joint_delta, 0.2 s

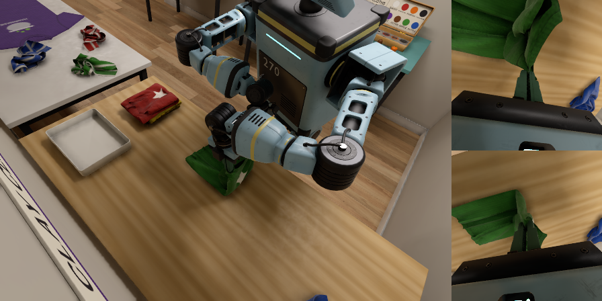R joints 97 -1 -95 110 -112 78 101, 295 129 175, 11 24 -96, -24 95 21, 5. L joints 104 33 -99 105 90 -92 -94, 421 166 175, -12 18 -98, -22 95 20, 3. Torso joints 482. Base. Camera 739 515 844, -40 -48 -78, -83 54 10

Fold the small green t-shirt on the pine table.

R503459497461511487485495 L509553487536501508508503 B502487481
